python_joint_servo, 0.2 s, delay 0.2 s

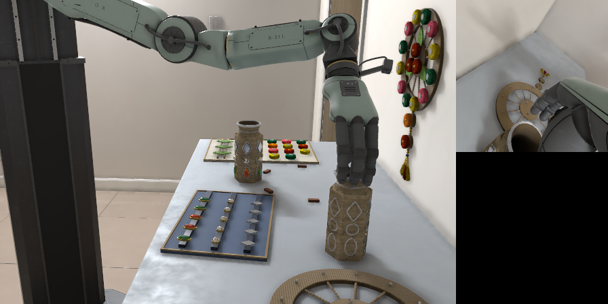R joints -40 62 37 -35 -87 72, 743 410 181, 0 0 -100, 83 -56 0, 100, tips 19 -4 149, 28 116 150, 5 116 150, -16 116 146. Torso joints 644. Camera 1261 -188 431, -82 50 -29, 52 85 1
arm.servo_j([-0.699, 1.074, 0.642, -0.619, -1.520, 1.265])
arm.gripper.move(0.100)
arm.move_thumb(0.019, -0.004, 0.149)
arm.move_index(0.028, 0.116, 0.150)
arm.move_middle(0.005, 0.116, 0.150)
arm.move_ring(-0.016, 0.116, 0.146)
torso.move(0.644)

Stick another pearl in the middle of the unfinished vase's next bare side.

arm.servo_j([-0.699, 1.082, 0.674, -0.618, -1.557, 1.238])
arm.move_index(0.027, 0.116, 0.150)
arm.move_ring(-0.016, 0.117, 0.146)
